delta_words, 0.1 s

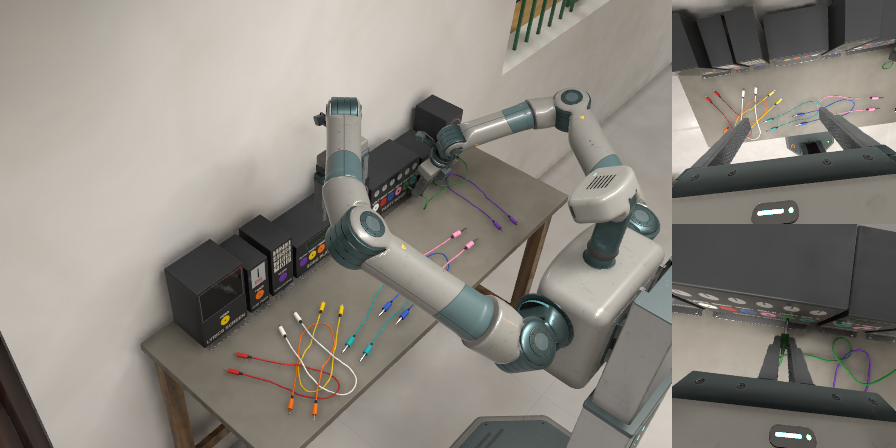R 285 1522 1756, -26 94 23, 68 0 73, 14. L 36 1224 1370, 0 100 0, 68 0 73, 128. Base. Camera 1580, 1 69 73, 100 -2 0

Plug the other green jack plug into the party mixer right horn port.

R left 9 away 9 tipaway 0 close 14 L right 0 B500500500
